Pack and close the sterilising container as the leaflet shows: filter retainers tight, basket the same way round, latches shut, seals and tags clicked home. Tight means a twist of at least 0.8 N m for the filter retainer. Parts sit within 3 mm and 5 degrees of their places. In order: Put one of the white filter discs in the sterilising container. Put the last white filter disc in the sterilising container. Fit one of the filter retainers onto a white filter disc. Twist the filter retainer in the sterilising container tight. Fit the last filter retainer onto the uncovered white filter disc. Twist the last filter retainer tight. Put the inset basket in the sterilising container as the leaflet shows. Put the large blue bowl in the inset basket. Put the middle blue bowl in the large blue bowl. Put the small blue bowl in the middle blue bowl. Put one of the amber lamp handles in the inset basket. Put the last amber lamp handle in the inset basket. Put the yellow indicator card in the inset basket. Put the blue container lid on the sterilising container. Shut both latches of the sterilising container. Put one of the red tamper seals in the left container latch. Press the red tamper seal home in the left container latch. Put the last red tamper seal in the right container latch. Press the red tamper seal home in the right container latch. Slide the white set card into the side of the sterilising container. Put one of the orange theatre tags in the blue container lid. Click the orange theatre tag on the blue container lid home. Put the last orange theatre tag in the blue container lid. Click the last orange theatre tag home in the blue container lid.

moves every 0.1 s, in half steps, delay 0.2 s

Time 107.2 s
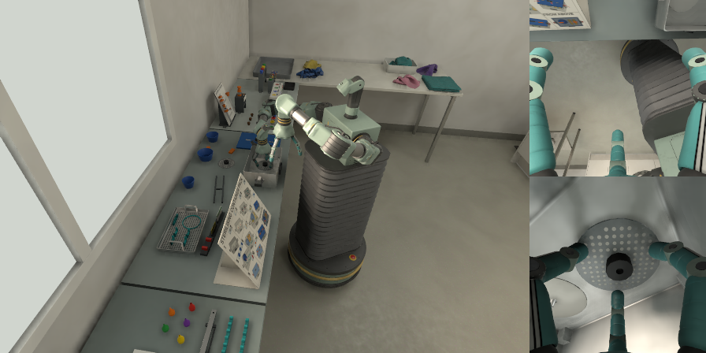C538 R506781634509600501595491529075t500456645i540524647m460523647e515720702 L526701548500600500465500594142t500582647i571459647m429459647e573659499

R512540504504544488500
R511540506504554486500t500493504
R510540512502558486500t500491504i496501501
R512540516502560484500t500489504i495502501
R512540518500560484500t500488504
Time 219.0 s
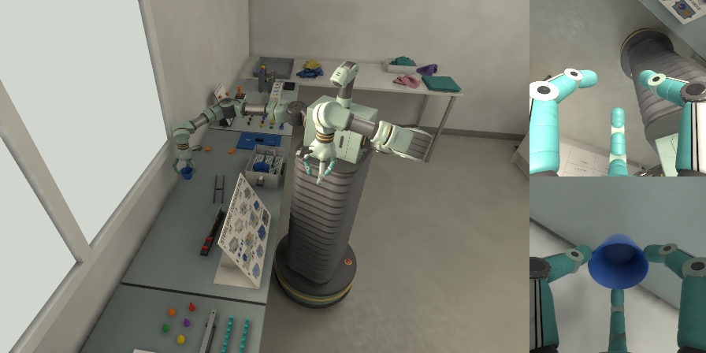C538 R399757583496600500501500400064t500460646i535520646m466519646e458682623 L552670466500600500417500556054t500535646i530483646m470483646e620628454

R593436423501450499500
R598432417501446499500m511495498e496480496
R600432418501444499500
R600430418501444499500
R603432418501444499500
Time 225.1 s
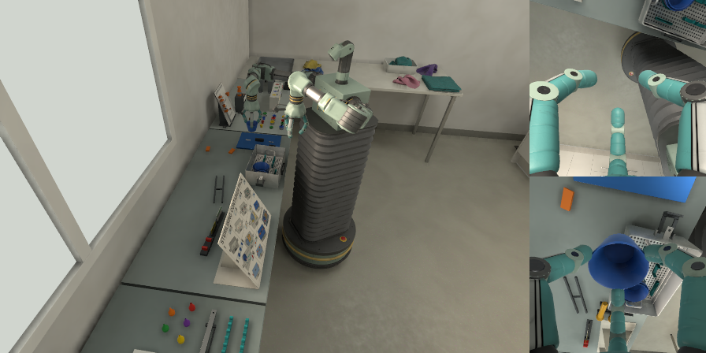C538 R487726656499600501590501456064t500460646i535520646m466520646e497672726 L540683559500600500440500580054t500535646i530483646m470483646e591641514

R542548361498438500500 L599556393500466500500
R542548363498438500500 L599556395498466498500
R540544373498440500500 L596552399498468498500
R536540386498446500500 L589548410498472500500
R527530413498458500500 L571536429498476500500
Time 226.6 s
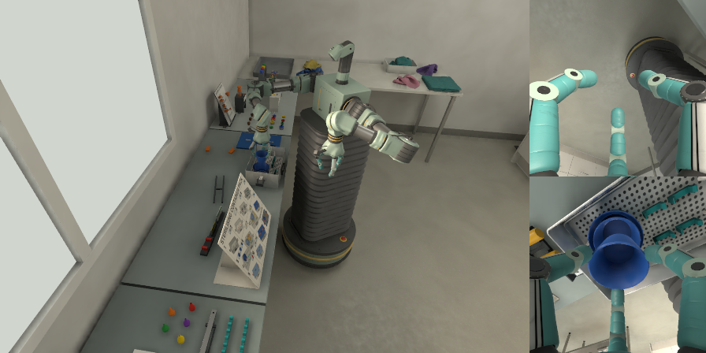C538 R501744607500600500595500532064t500460646i535521646m466520647e492680676 L576705520499600500412499548054t500535646i530483646m470483646e642666504

hold
hold
Ri489493498
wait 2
R502520500498500500500
R502542498
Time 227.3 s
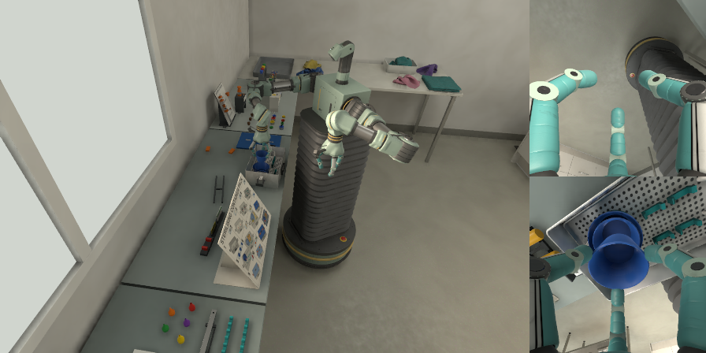C538 R501744607500600500595500532064t500460646i535521646m466520647e492680677 L576704520499600500412499548054t500535646i530483646m470483646e641666504

R502568498
R502576500
R502570502
R502552502
R502534502
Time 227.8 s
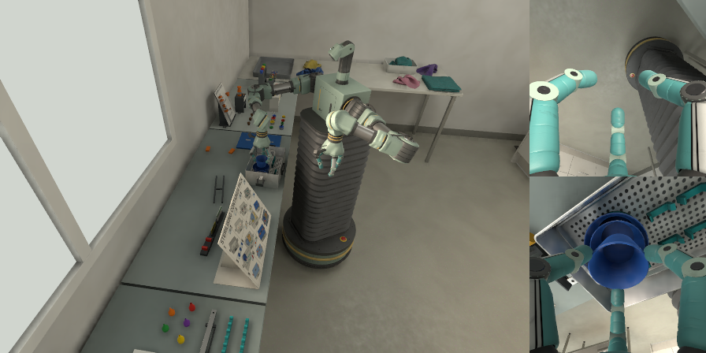C538 R501754606500600500595500532064t500460646i535521646m466520647e493687676 L576704520499600500412499548054t500535646i530483646m470483646e641666504

R502524502
R502514502
hold
hold
Rt500506499i492495498m509496498
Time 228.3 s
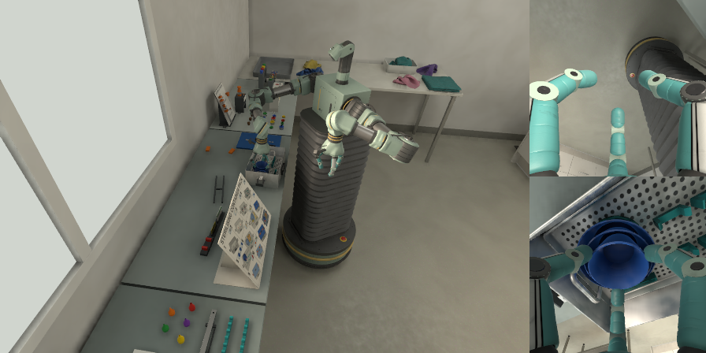C538 R501762606500600500595500532064t500460646i535521646m466520646e494692676 L576704520499600500412499548054t500535646i530483646m470483646e641666504

Rt500502500i497498500m503499500
Rt500499500i501500500m499500500
Rt500498500i502501500m498501500
Rt500497500i503502500m497502500
R501500504t500496500i503502500m496502500
Rt500495500i504502500m496503500
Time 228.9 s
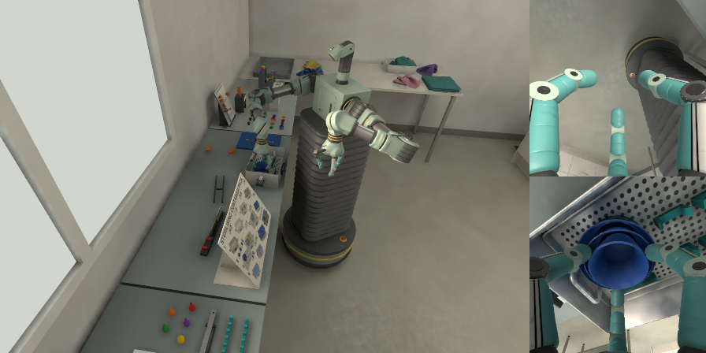C538 R501763606500600500595500532068t500458646i537521646m464521647e494692676 L576704520499600500412499548054t500535646i530483646m470483646e641666504

Rt500497500m497502500
Rt500498500
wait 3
R502494502
R502484502
R502466502
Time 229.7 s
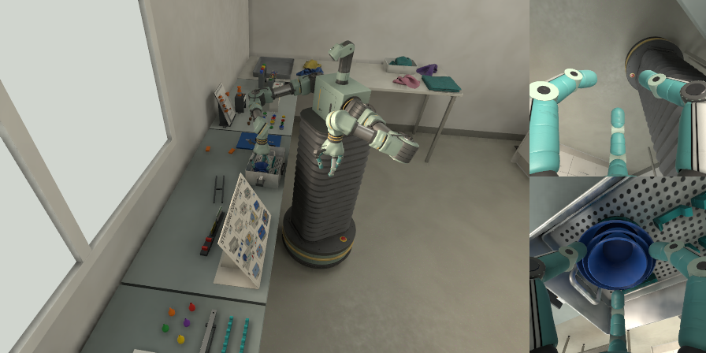C538 R502763606500600500595500532077t500453646i541524646m460523647e494693676 L576704520499600500412499548054t500535646i530483646m470483646e641666504

R501442504
R501424504
R502424502
R502438502
R502462502
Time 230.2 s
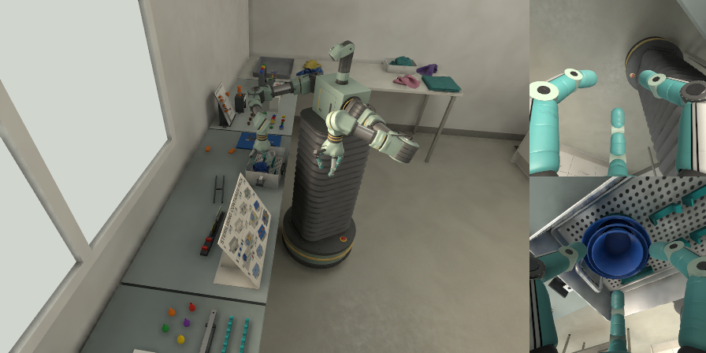C538 R501755606500600500595500532077t500453646i541524646m460523647e493687676 L576704520499600500412499548054t500535646i530483646m470483646e641666504

hold
hold
hold
Lt500504500i493504500m507504500
Li494503502m506503502
hold
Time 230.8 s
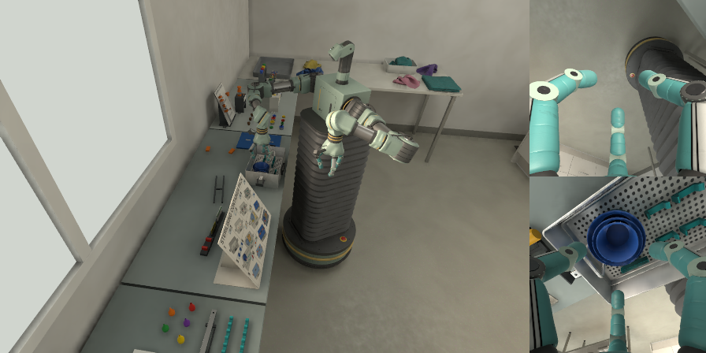C538 R501747606500600500595500532077t500453646i541524646m460523647e493682676 L576704520499600500412499548054t500535646i530483646m470483646e641666504

Li494503501m506503501
Li493504500m507504500
Li493504500m507504500
Li492505499m508505499
Li492505498m508505498
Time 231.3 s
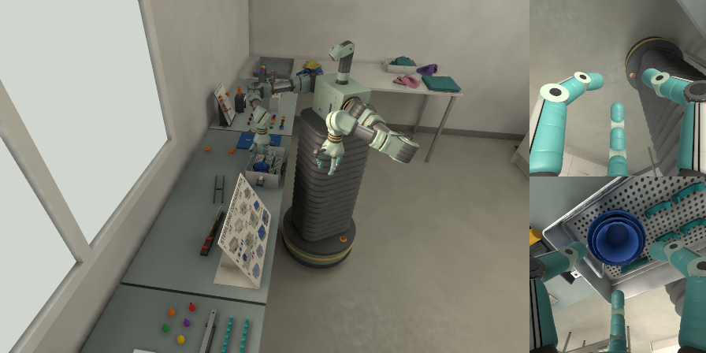C538 R501747606500600500595500532077t500453646i541524646m460523647e493682676 L576704520499600500412499548044t500539646i522487648m478487648e641666504

hold
hold
hold
R502488527500508500500 L488506510500486500500i499500500
R501476555500516500500 L469518517500466500500
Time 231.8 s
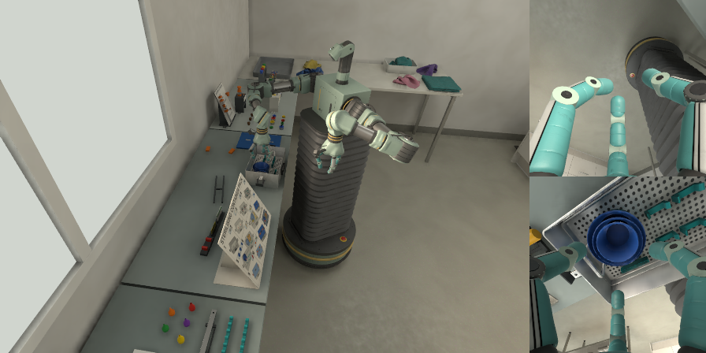C538 R501747606500600500595500532077t500453646i541524646m460523647e493682676 L576704520499600500412499548029t500539646i512493646m488493646e641666504

R498462593500526500500 L440534528500438500500
R496452619500534500500 L419548537500416500500
R495448633500538500500 L403558544500400500500
R497448635500538500500 L397564545500390500500
R499446636500538500500 L393568547500384500500
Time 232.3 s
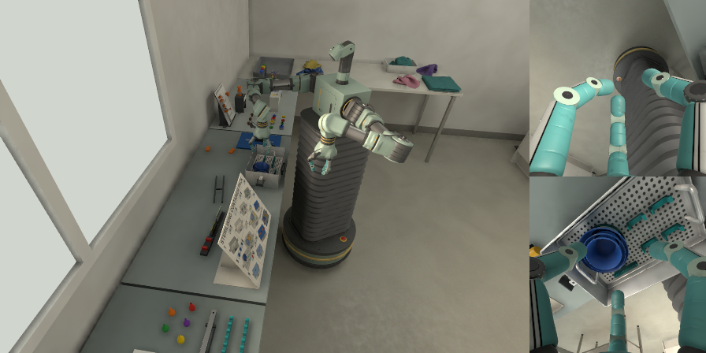C538 R501742619500600500598500519077t500453646i541524646m460523647e491679689 L567710524500600500402500519028t500539646i512493646m488493646e633664502

R498444640500540498500 L388570548500380502500
R498442642500540498500 L384572549500376502500e369538516
R498442644500540498500 L384572551500376502500e368544526
R499442646500540500500 L384572551500376502500
R499444646502542500500 L384572551500376502500
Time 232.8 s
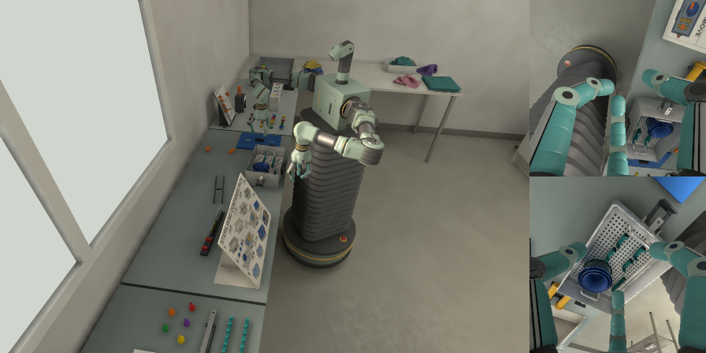C538 R500730649500600499599500489077t500453646i541524646m460523647e495674720 L543725533500600500421500438028t500539646i512493646m488493646e606669503

R498444644502542498500 L384572549500374502500
R498442642502542498500 L384572549500374502500
R498442642500540498500 L384572547500374502500
R500442642500540500500 L384572547500376502500
R501446636500538500500 L384570547500378502500
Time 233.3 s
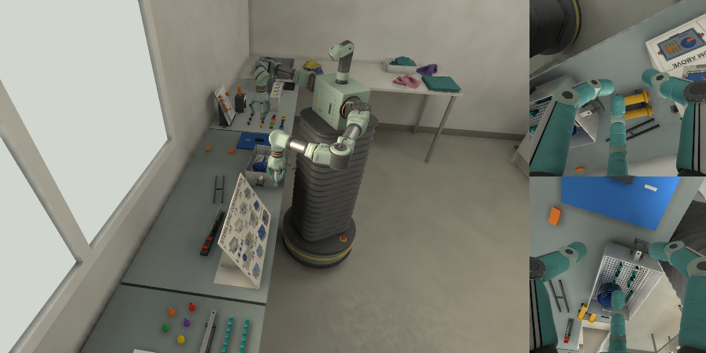C538 R499718680500600499591500459077t500453646i541524646m460523647e510668750 L517741544500600500503500400028t500539646i512493646m488493646e580682512

R500448628502536500500 L389570546500380502500
R501458602502530500500 L400562540500392502500
R500468573502522498500 L415554534500406502500
R501480541 L437540524500428502500
R501488516502506500500 L457526515500450502500
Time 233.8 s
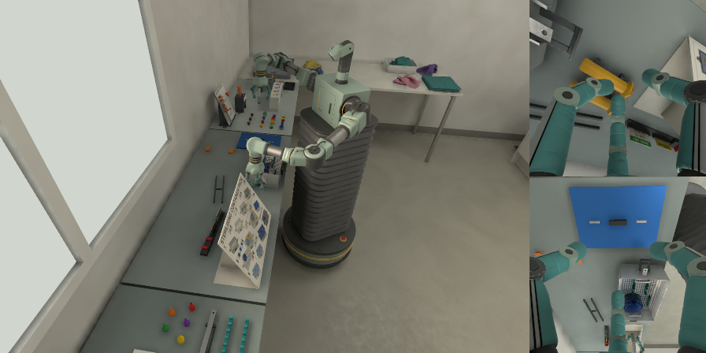C538 R498707709500600499576499435077t500453646i541524646m460523647e531668769 L492757554501600500580500441028t500539646i511493646m488493646e559696531

R504494503 L477512506500472502500
L491504503
R504498499500500500500
hold
hold
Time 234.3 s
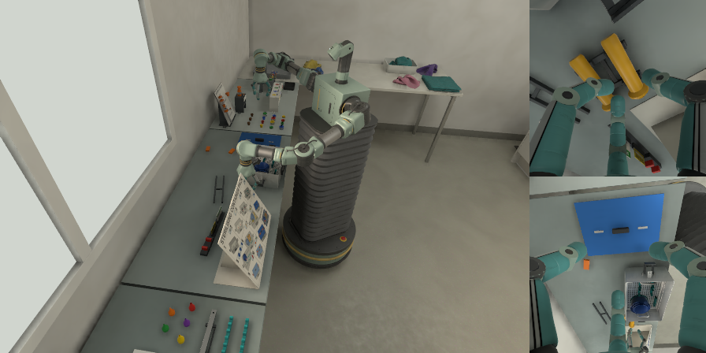C538 R498705715500600499572500431077t500453646i541524646m460523647e534669771 L482763558500600500596500473028t500539646i511493646m488493646e551700542

hold
L502498498500498500500
R503496496
R503496494
hold
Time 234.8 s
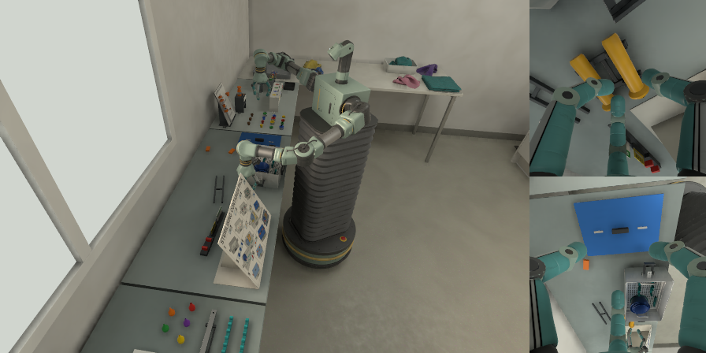C538 R498705715500600499572499431077t500453646i541524646m460523647e534669771 L482763558500600500597500474028t500539646i511493646m488493646e551700543

hold
hold
L501522496500502500500
L497548493500504500500
L495566493
L495564493
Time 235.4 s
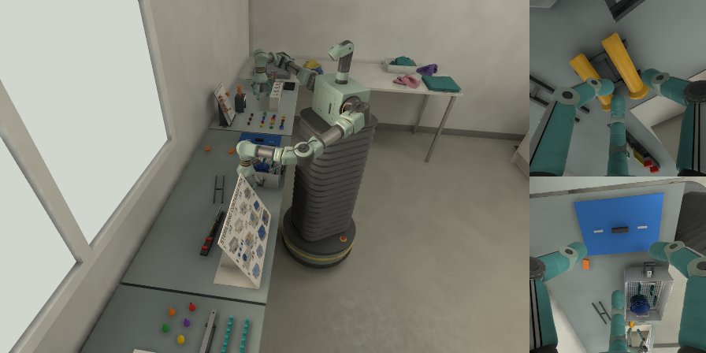C538 R498705714500600499573499431077t500453646i541524646m460523647e534669771 L481764558500600500597500474028t500539646i511493646m488493646e551701543

L501558494
L505546497500502502500
L507528497
L506510499
hold
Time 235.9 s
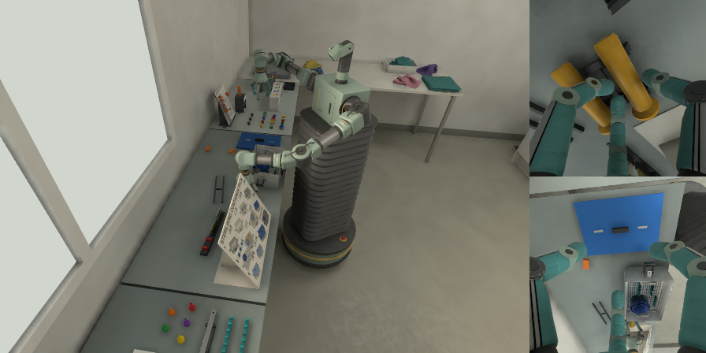C538 R498705714500600499573499431077t500453646i541524646m460523647e534669771 L480778557500600500596500473028t500539646i511493646m488493646e550707548

hold
L504498499
hold
hold
L505498497
L505498495
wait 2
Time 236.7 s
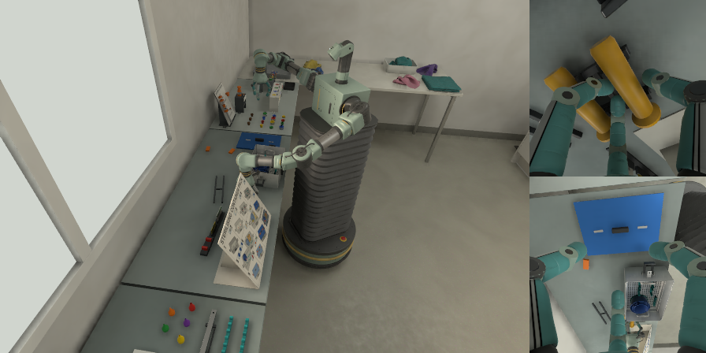C538 R498705714500600499573499431077t500453646i541524646m460523647e534669771 L481780557500600500596500472028t500539646i511493646m488493646e550708548

hold
Lt500494500i497502500m503502500
Lt500496501
Lt500496501m503502500
Lt500495501m502501500
Lt500494500i499501500m503502500
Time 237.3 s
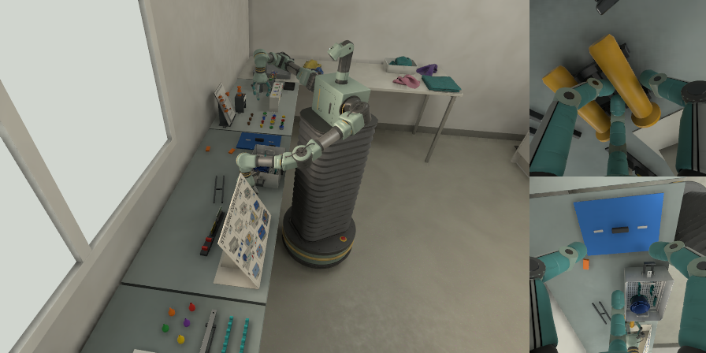C538 R498705714500600499573499431077t500453646i541524646m460523647e534669771 L481780556500600500596500472024t500535647i510494647m490494646e550708548

Lt500494501i498502500
Lt500494500i498503500m503503500
Lt500492499i497504499m503503499
Lt500489497i497505498m503504498
Lt500488496m501504498
Lt500488496i498506497m499504498
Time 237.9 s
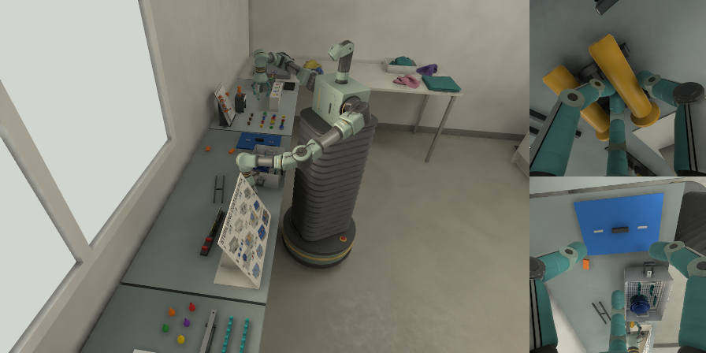C538 R498705714500600499573499431077t500453646i541524646m460523647e534669771 L481780556500600500596500472020t500532649i509494648m492494648e550708548

hold
hold
L504480501
L504460501
L502438498
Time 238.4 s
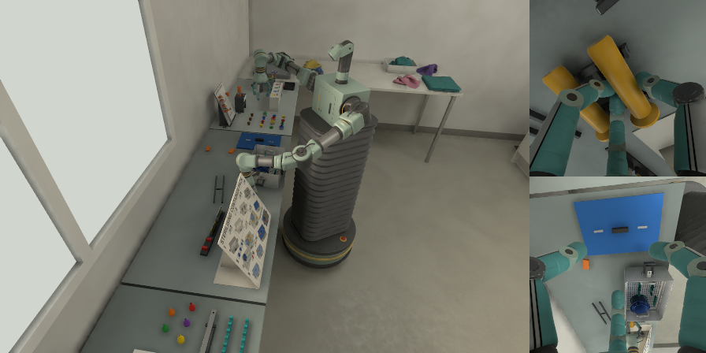C538 R498705714500600499573499431077t500453646i541524646m460523647e534669771 L481780556500600500596500472019t500531648i509494647m491493647e550708548

L504426499
L504426501
L504436499
L504458501
hold
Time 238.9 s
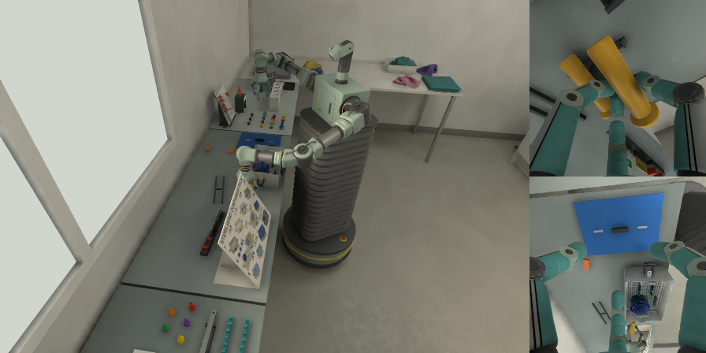C538 R498705714500600499573499431077t500453646i541524646m460523647e534669771 L481768556500600500596500472019t500531648i508493647m491493647e551702544

hold
hold
L504474501502510498500
L505446505504522499500
L512414526510544500500
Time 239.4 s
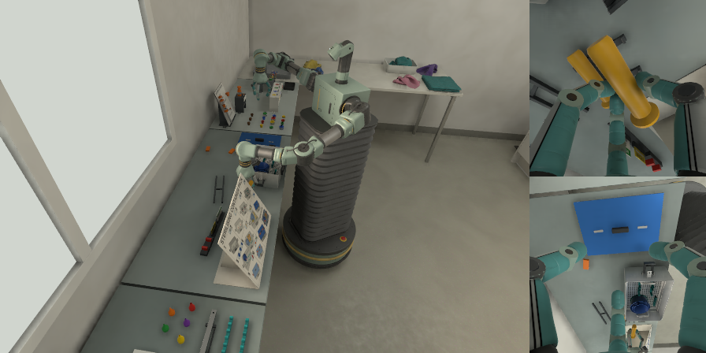C538 R498705714500600499573499431077t500453646i541524646m460523647e534669771 L481763556500600500596500472019t500531648i508493647m491493647e551700543

L523398553514560500500
L538408588518570501500
L547432614518572503500
L555462631518570503500
L557482640517564505500
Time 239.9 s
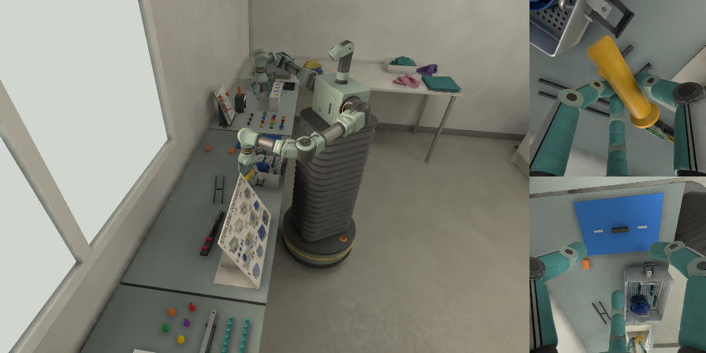C538 R498705714500600499573499431077t500453646i541524646m460523647e534669771 L485746567501600509579504438019t500531648i508493647m491493647e551691539

L557494644517562505500
L559500644517560507500
L557502642517558509500
L559508642519558509500
L557514642518558511500
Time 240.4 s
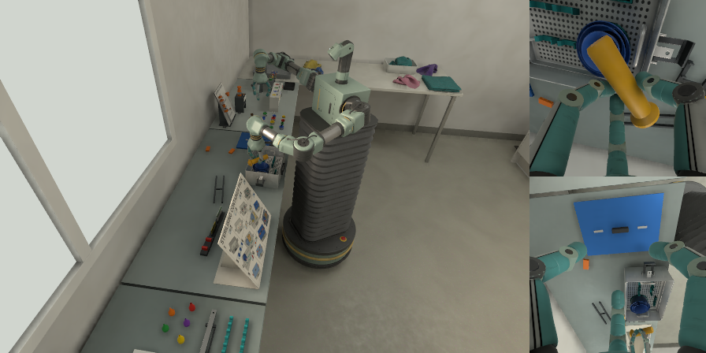C538 R498705714500600499573499431077t500453646i541524646m460523647e534669771 L497743598504598519540516410019t500531648i508493647m491493647e549693542

L557520640518558511500e479548563
L553524631516554513500
L549524618516548513500
L537522590512538510500
L528516564509526508500
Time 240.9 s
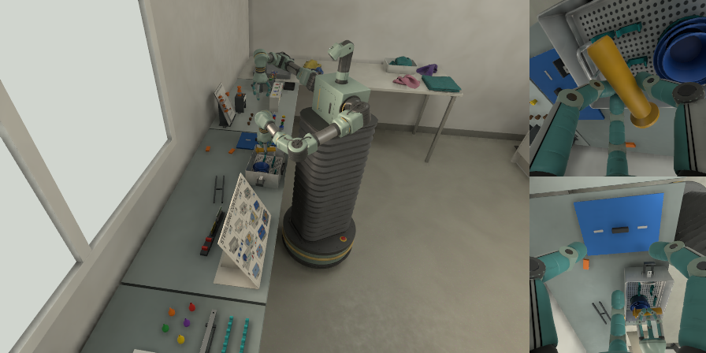C538 R498705714500600499573499431077t500453646i541524646m460523647e534669771 L508748629506595529498530404019t500531648i508493647m491493647e545701553

L517508533505514505500
hold
L506498503502502500500
hold
L502496498
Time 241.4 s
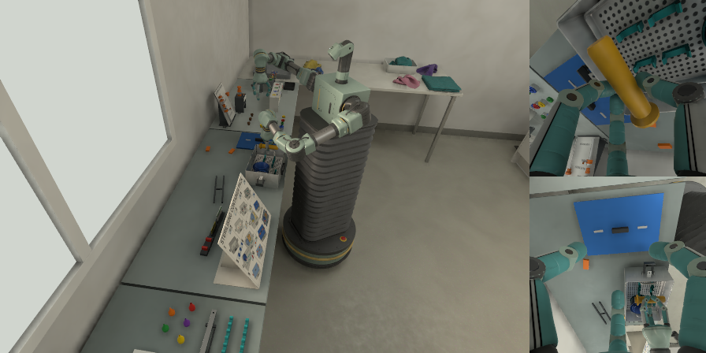C538 R498705714500600499573499431077t500453646i541524646m460523647e534669771 L512751640507594533482534408019t500531648i508493647m491493647e544706560

L502500498
L507520497500502500500
L509546497500504500500
L509570497500504500500
L506582499
L504572499
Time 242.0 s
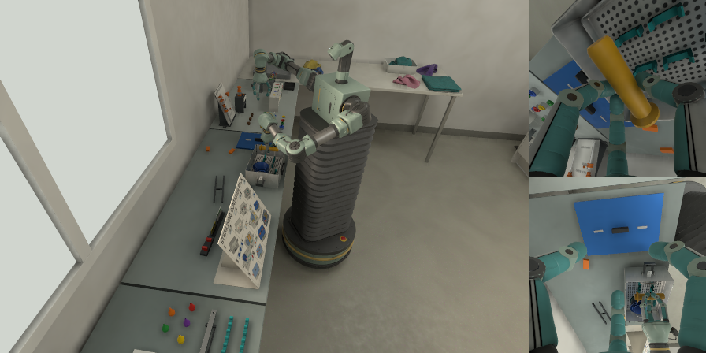C538 R498705714500600499573499431077t500453646i541524646m460523647e534669771 L513756640508594534480534408019t500531648i508493647m491493647e544708560

L504552499
L502534498
L502524498
L502514498
hold
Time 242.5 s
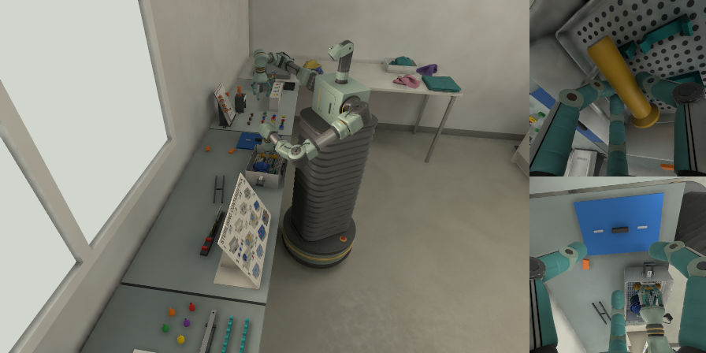C538 R498705714500600499573499431077t500453646i541524646m460523647e534669771 L513769640508594534480534408019t500531648i508493647m491493647e548716562

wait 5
L502496500
hold
hold
hold
Lt500506500i503498500m501500500
Lt500505499m501500500
Lm499500500
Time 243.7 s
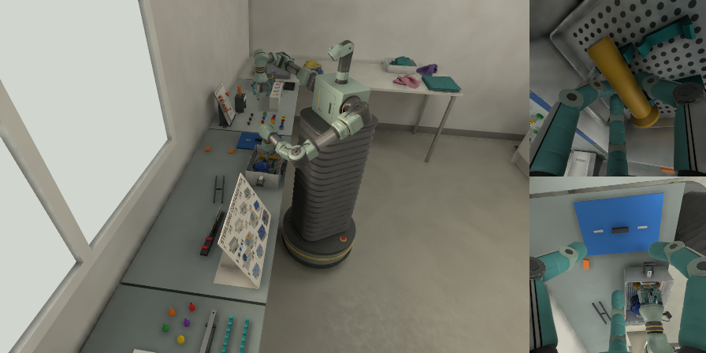C538 R498705714500600499573499431077t500453646i541524646m460523647e534669771 L513770640508594533480534408019t500531648i508493647m491493647e548717562

Lt500505499m499500500
Lt500507500i500501500
Lt500505500i500501500m499500500
L502498498t500501500m498500500
hold
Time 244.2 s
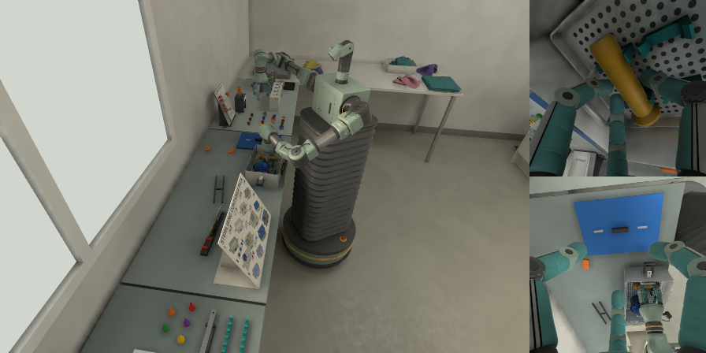C538 R498705714500600499573499431077t500453646i541524646m460523647e534669771 L513770640508594534480534408027t500539647i511492647m490493647e548717562

hold
L502496500
L504494503
L502484498
L501470492
L500458488
L500448490
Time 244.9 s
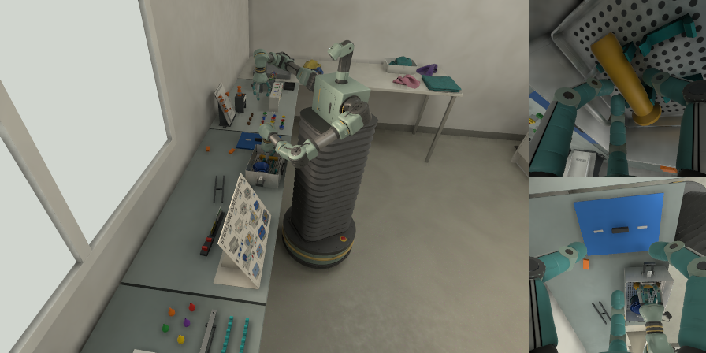C538 R498705714500600499573499431077t500453646i541524646m460523647e534669771 L513770640508594533480534408029t500540647i511493647m488493647e548717562

L501428494
L503414496500502500500
L502416498
L504434499
L504462501
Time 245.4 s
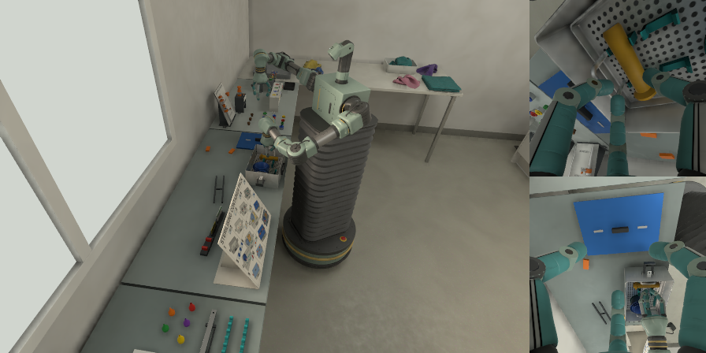C538 R498705714500600499573499431077t500453646i541524646m460523647e534669771 L513758639508594533480534408029t500540647i511493647m488493647e545710560

hold
hold
L502496498
hold
Rt500507500i495497500m506497500
Ri497498501m503498501
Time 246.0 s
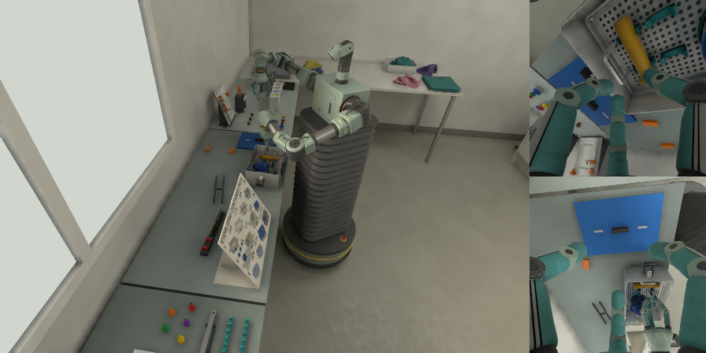C538 R498705714500600499573499431077t500453646i541524646m460523647e534669771 L513749639508594533479534408029t500540647i511493647m488493647e543705559

hold
Ri497498501m503498501
Ri497498501m503498501
Ri497498501m503498501
Ri497498501m503498501
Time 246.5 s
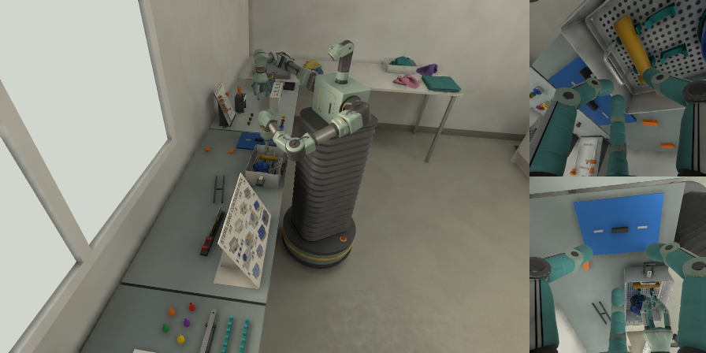C538 R498705714500600499573499431067t500460646i537521647m464521648e534669771 L513749639508594533479534408029t500540647i511493647m488493647e543705559

Ri497498501m503498501
Ri497498501m503498501
Ri497498501m503498501
Ri497498501m504498500
Ri496498501m505497500
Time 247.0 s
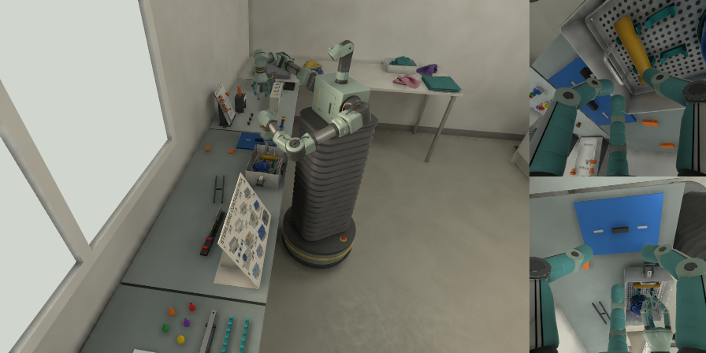C538 R498705714500600499573499431060t500460646i533519649m468518649e534669771 L513749639508594533479534408029t500540647i511493647m488493647e543705559

Ri496498500m505497500
Ri495498500m505497500
Ri495497499m505497499 L505496497
Ri495497499m505497499 L514490480498496500500
Ri495497499m505497499 L526482458494490497500
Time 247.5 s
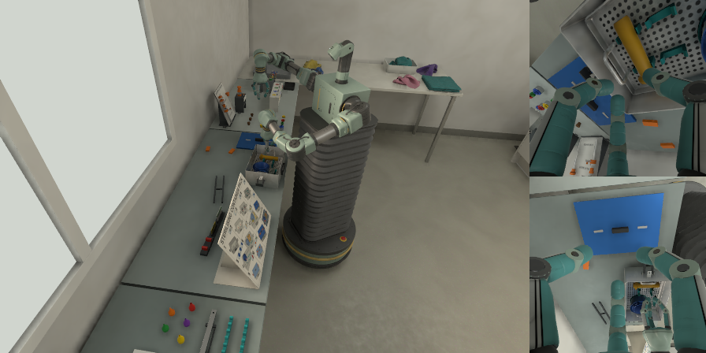C538 R498705714500600499573499431051t500460646i527516649m475515649e534669771 L513749639508594533479534408029t500540647i511493647m488493647e543705559

Ri496497500m505497500 L541470426492482497500
Ri496498500m505497499 L555460402491478494500
Ri496498499m505497499 L562454385489474494500
Ri495497499m505497498 L567452380489472494500
Ri495497499m505497499 L567450380487472494500
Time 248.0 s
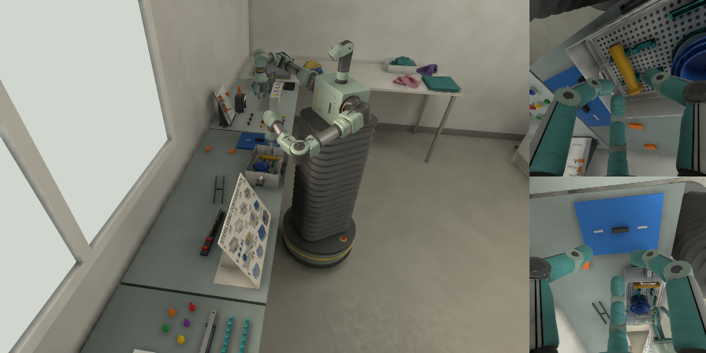C538 R498705714500600499573499431041t500460646i521512649m482510648e534669771 L520744625507595530490530405029t500540647i511493647m488493647e548702549

Ri496497499m504497499 L567452380487472494500
Ri495497499 L565452381487472494500e574466411
Ri496498499 L565452381489472494500
Rm501500500 L564454387490474496500
L558458396490476496500
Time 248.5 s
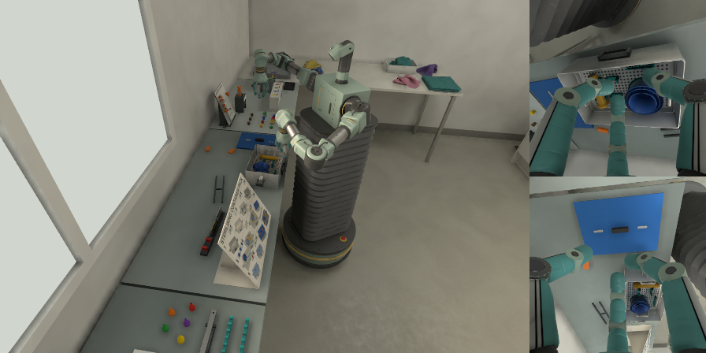C538 R498705714500600499573499431031t500460646i514508647m487507647e534669771 L534734599505597522512522403029t500540647i511493647m488493647e562695528

L546468419492482497500
L534476443494488497500
L519486471496494499500
L508492487
hold
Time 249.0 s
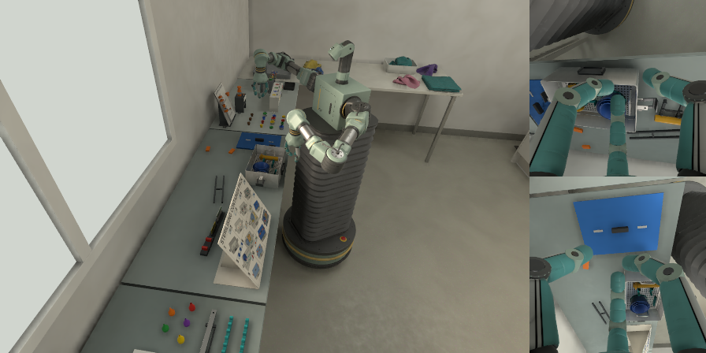C538 R498705714500600499573499431029t500460646i512507647m488507647e534669771 L544727580504598518526516405029t500540647i511493647m488493647e578688514

hold
hold
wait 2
L504500499
hold
hold
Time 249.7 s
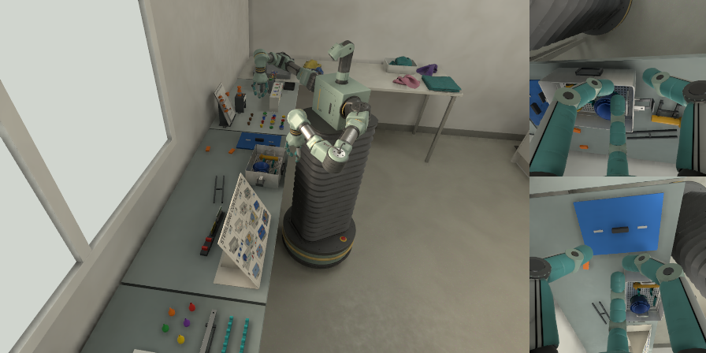C538 R498705714500600499573499431029t500460646i512507647m488507647e534669771 L544726579504599517527515405029t500540647i511493647m488493647e579687513

hold
hold
B502504500
B506510500
B510518500
B514525500
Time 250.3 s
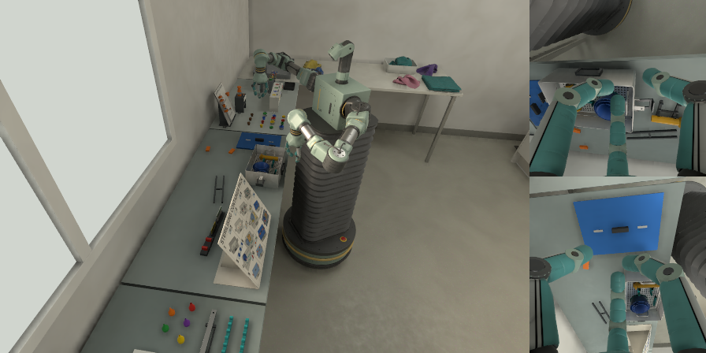C538 R498705714500600499572499431029t500460646i512507647m488507647e534669770 L544726579504599516527515405029t500540647i511493647m488493647e580687513

B519532500
L503500494 B523539500
B525545500
B527549500
L504498501500500500500 B530552500
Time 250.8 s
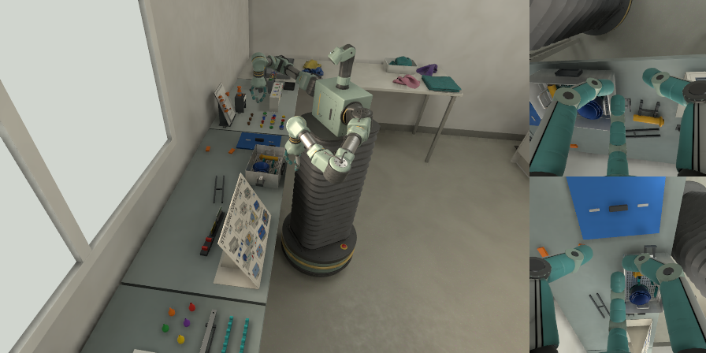C538 R495705694500600499573499431029t500460646i512507647m488507647e530668753 L541727559504599517527515405029t500540647i511493647m488493647e578687495

B532556499
B534559499
B535560500
L503498496 B535561500
B535561500
